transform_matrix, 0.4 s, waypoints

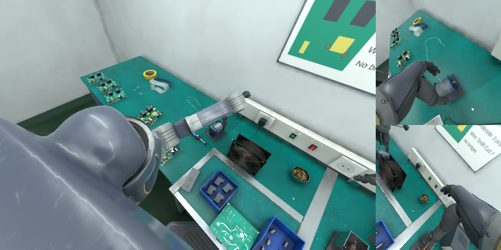R 459 -195 273, 15 8 -99, 89 42 17, 96, tips 15 -22 117, 21 116 118, 4 116 120, -13 117 116, -27 111 98. L 569 316 106, 13 -12 -98, -13 -99 10, 70, tips 15 -4 124, 23 -89 125, 6 -89 125, -10 -40 66, -22 -39 59. Base. Head 46 49. Camera 88 55 682, 45 47 -76, 71 -70 0
right matrix: -0.428 0.891 0.154 0.459 0.904 0.421 0.075 -0.195 0.002 0.171 -0.985 0.273; gripper: 0.096; thumb: 0.015 -0.022 0.117; index: 0.021 0.116 0.118; middle: 0.004 0.116 0.120; ring: -0.013 0.117 0.116; little: -0.027 0.111 0.098
left matrix: 0.983 -0.129 0.131 0.569 -0.114 -0.987 -0.117 0.316 0.145 0.101 -0.984 0.106; gripper: 0.070; thumb: 0.015 -0.004 0.124; index: 0.023 -0.089 0.125; middle: 0.006 -0.089 0.125; ring: -0.010 -0.040 0.066; little: -0.022 -0.039 0.059
base: 0.000 0.000 0.000
head: 0.795 0.861

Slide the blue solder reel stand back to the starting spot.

right matrix: -0.428 0.891 0.154 0.459 0.904 0.421 0.074 -0.195 0.001 0.171 -0.985 0.273; thumb: 0.015 -0.023 0.117; middle: 0.004 0.117 0.120; little: -0.028 0.114 0.095
left matrix: 0.983 -0.129 0.131 0.568 -0.113 -0.987 -0.117 0.317 0.144 0.100 -0.984 0.056; middle: 0.006 -0.090 0.125; little: -0.021 -0.039 0.059
